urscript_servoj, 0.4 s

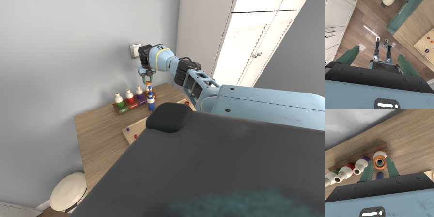R joints 95 58 -71 44 -106 85 19, 545 -649 1025, 14 -11 -98, -56 -83 1, 36. L joints 125 32 -69 110 120 -113 87, 341 132 1274, 0 0 -100, 0 -100 0, 110. Torso joints 491. Base. Head -60 42. Camera 90 -73 1422, 37 -64 -67, -87 -50 0
servoj([1.6590, 1.0069, -1.2380, 0.7661, -1.8421, 1.4848, 0.3308]) # right
rq_move(171) # right
servoj([2.1794, 0.5672, -1.1981, 1.9124, 2.0919, -1.9689, 1.5144]) # left
rq_move(0) # left
set_torso([0.491])
set_base([0.000, 0.000, 0.0000])
set_head([-1.0489, 0.7320])

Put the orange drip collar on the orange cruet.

servoj([1.6204, 1.0056, -1.2372, 0.7649, -1.8335, 1.4472, 0.3337]) # right
rq_move(194) # right
set_base([0.000, 0.000, -0.0001])
